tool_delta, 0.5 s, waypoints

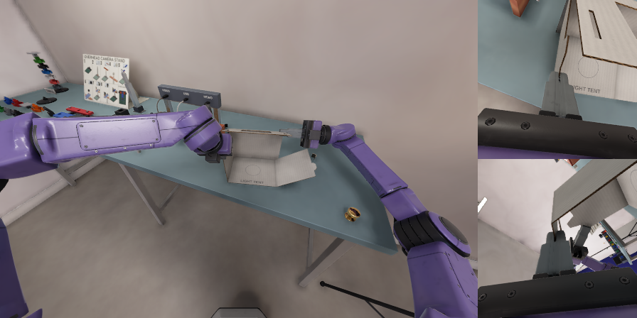R 157 323 501, -100 -2 8, -5 88 -47, 1. L -53 345 406, 14 81 57, 99 -9 -11, 1. Base. Head 0 42. Camera 480, 0 67 74, 100 0 0

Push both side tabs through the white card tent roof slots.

R501503500500500492499 L501513502508500506500 E500499
